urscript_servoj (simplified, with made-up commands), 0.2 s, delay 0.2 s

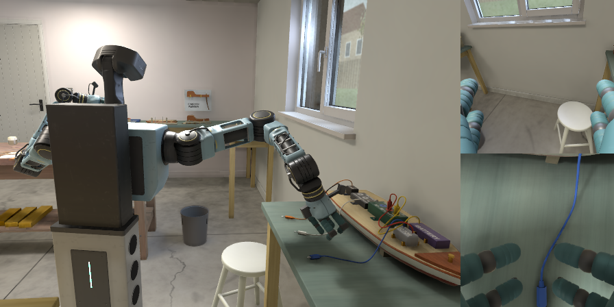R joints 116 54 81 110 -72 -71 -11, -67 -683 61, 6 -45 -89, -95 -30 9, 26, tips 19 -21 109, 19 21 109, -19 21 109, -19 -21 109. L joints 41 49 6 122 -79 74 -104, 453 176 371, 50 -83 -23, -86 -49 -10, 112, tips 19 66 131, 19 -66 131, -19 -66 131, -19 66 131. Torso joints 607. Camera -893 -456 476, 97 9 -22, 9 -100 2
right: servoj([2.0257, 0.9459, 1.4111, 1.9146, -1.2605, -1.2468, -0.1869])
right: rq_move(196)
right: set_thumb([0.019, -0.021, 0.109])
right: set_index([0.019, 0.021, 0.109])
right: set_middle([-0.019, 0.021, 0.109])
right: set_ring([-0.019, -0.021, 0.109])
left: servoj([0.7151, 0.8539, 0.1036, 2.1248, -1.3775, 1.2975, -1.8220])
left: rq_move(0)
left: set_thumb([0.019, 0.066, 0.131])
left: set_index([0.019, -0.066, 0.131])
left: set_middle([-0.019, -0.066, 0.131])
left: set_ring([-0.019, 0.066, 0.131])
set_torso([0.607])

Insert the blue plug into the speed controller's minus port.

right: servoj([2.0119, 1.0092, 1.4234, 1.8978, -1.3540, -1.2818, -0.2128])
right: rq_move(195)
right: set_thumb([0.019, -0.022, 0.109])
right: set_middle([-0.019, 0.022, 0.109])
left: servoj([0.7151, 0.8536, 0.1026, 2.1241, -1.3784, 1.2971, -1.8224])
